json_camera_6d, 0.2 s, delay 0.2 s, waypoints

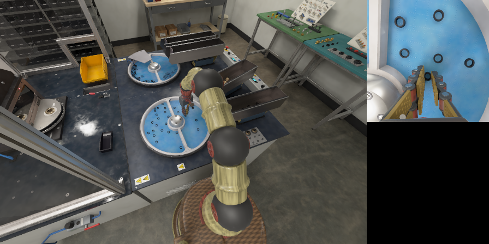R 20 -73 1134, 0 58 81, 85 -42 31, 13. Base. Camera 902, 0 -58 -82
{"arm": {"position": [0.020, -0.073, 1.134], "rotation": [-0.522, -0.692, 0.499, 0.853, -0.424, 0.305], "gripper": 0.013}, "base": [0.000, 0.000, 0.000]}

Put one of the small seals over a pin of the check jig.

{"arm": {"position": [0.020, -0.086, 1.116], "rotation": [-0.520, -0.693, 0.500, 0.854, -0.420, 0.306], "gripper": 0.013}, "base": [0.000, 0.000, 0.000]}
